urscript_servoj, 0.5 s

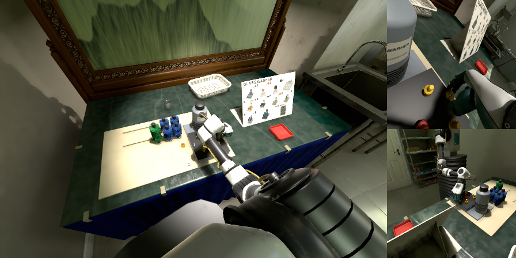R joints 9 19 86 -18 -87 79, 421 -460 69, 0 0 -100, 16 -99 0, 20, tips 15 29 124, 24 64 126, 6 64 125, -9 40 65, -21 39 59. Torso joints 396. Base. Head -32 49. Camera 63 -45 745, 55 -34 -76, -52 -85 0
servoj([0.1582, 0.3345, 1.4988, -0.3062, -1.5189, 1.3737])
rq_move(202)
set_thumb([0.015, 0.029, 0.124])
set_index([0.024, 0.064, 0.126])
set_middle([0.006, 0.064, 0.125])
set_ring([-0.009, 0.040, 0.065])
set_little([-0.021, 0.039, 0.059])
set_torso([0.396])
set_base([0.000, 0.000, 0.0000])
set_head([-0.5498, 0.8510])

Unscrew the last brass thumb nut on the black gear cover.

servoj([0.0287, 0.4305, 1.6258, -0.1361, -1.3117, 1.0855])
rq_move(247)
set_thumb([0.017, 0.054, 0.115])
set_index([0.021, 0.049, 0.121])
set_middle([0.005, 0.050, 0.119])
set_ring([-0.010, 0.040, 0.059])
set_little([-0.021, 0.040, 0.054])
set_base([0.000, 0.000, 0.0004])
set_head([-0.5480, 0.8502])
